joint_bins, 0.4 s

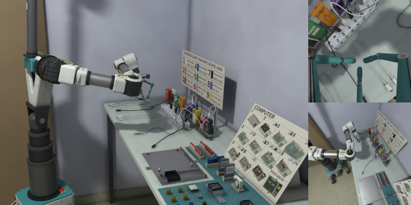R joints 80 37 -78 112 60 -101 -106, 645 -157 87, 29 -18 -94, -95 5 -31, 23, tips 0 -18 167, 16 9 168, -15 9 168. Torso joints 292. Base. Camera -624 -1906 796, 58 76 -31, 80 -60 1

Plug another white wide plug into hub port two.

117 131 140 124 167 134 112 34 128 128 128 128 128 128 128 128 128 128 128 128 128
